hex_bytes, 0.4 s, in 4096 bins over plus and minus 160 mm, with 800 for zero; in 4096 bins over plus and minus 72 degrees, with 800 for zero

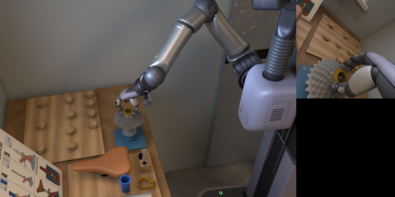R -79 883 949, 0 100 0, -96 -1 28, 33, tips 14 18 104, 20 61 105, 6 65 106, -8 36 47. Base. Camera 1044, 0 65 76, 100 1 0

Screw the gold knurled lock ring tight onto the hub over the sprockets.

7FC8127F9804802CCEC73800800800800800800800800800800800800800800800
